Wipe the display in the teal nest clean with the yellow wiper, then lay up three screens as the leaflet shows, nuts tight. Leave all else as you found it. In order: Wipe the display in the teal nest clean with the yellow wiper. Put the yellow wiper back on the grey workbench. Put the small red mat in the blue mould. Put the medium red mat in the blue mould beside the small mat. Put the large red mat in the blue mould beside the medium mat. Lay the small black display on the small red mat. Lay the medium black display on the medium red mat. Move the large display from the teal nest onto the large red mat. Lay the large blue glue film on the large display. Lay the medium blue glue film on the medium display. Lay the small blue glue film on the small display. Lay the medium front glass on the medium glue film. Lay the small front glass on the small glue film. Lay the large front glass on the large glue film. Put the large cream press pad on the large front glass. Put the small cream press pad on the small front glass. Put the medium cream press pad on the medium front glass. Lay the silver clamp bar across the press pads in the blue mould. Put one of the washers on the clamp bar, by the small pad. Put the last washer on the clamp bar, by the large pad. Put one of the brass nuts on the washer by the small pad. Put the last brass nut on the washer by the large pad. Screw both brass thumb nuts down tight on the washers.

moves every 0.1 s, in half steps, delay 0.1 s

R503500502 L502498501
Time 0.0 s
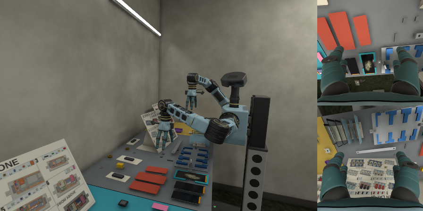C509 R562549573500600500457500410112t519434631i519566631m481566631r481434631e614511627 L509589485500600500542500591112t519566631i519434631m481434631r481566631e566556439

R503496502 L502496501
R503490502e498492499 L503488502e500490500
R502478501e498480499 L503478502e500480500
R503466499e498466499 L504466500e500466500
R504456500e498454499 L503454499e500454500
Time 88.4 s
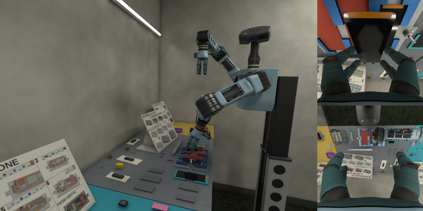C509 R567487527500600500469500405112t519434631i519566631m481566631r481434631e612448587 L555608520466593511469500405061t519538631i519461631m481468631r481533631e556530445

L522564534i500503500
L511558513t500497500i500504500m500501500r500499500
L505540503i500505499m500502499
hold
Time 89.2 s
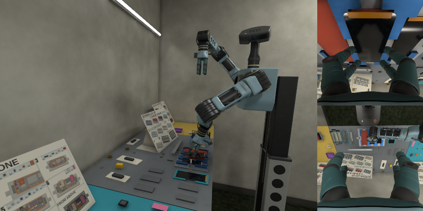C509 R567487527500600500469500405112t519434631i519566631m481566631r481434631e612448587 L557619524466593511468500405061t519538631i519461631m481469631r481533631e558535451

Li500503500
Lm500499500
hold
Li500504500r500499500
Li500505500m500501500
Lt500497500
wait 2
L503500499501500505500t500498500i500503500m500499501
L503502499503500511500r500501500
L504504498504500514500m500499500
L504502498504500516500i500503500
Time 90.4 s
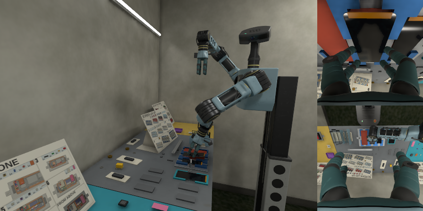C509 R567487527500600500469500405112t519434631i519566631m481566631r481434631e612448587 L557619524462592512468500405061t519538632i519461631m481468631r481533631e558536451

hold
Li500504500m500501500r500499500
L503500499i500505500
hold
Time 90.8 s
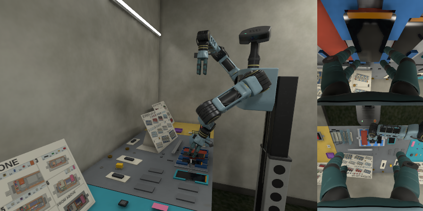C509 R567487527500600500469500405112t519434631i519566631m481566631r481434631e612448587 L557619524458590514468500405061t519538632i519461631m481468631r481533631e559537451

hold
hold
hold
L501504498i500504500
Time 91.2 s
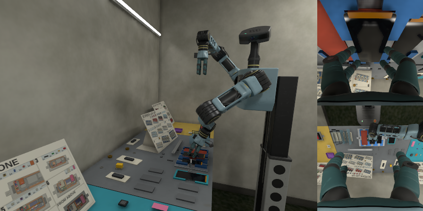C509 R567487527500600500469500405112t519434631i519566631m481566631r481434631e612448587 L558619524458590514468499405061t519538632i519461631m481469631r481532631e559537451

L501510498
L503512499
L503510502
L503506502
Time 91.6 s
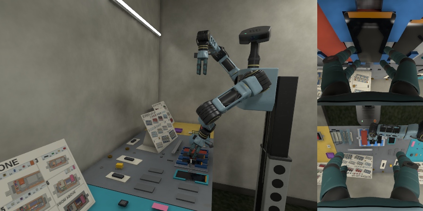C509 R567487527500600500469500405112t519434631i519566631m481566631r481434631e612448587 L557621524458590514468499405061t519538632i519461631m481469631r481532631e560538451

hold
L502500501
L500500500
L499500502
L497500501
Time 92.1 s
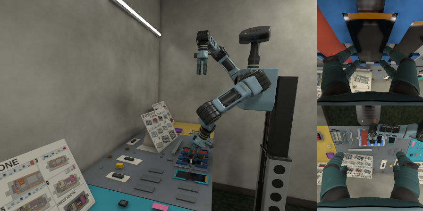C509 R567487527500600500469500405112t519434631i519566631m481566631r481434631e612448587 L557622524458590514468500405061t519538632i519461631m481469631r481532631e560538452

hold
hold
hold
hold
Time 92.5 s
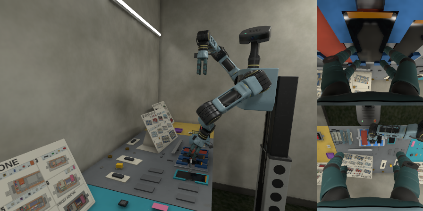C509 R567487527500600500469500405112t519434631i519566631m481566631r481434631e612448587 L557622524458590514468500405061t519538632i519461631m481469631r481532631e560538452

hold
Lt500498500i500502500
Lt499500500i500501500
Lt500502500i500498500m500498500r500502500
Lt500505500i500496500m500495500r500505500
Li500495500
Lt500501500
Li500497500
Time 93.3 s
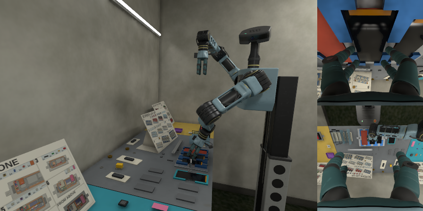C509 R567487527500600500469500405112t519434631i519566631m481566631r481434631e612448587 L557622524458590514468500405068t518542632i519458631m481465631r481536631e560538452

Li500497500
hold
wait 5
L503484499
L503466499
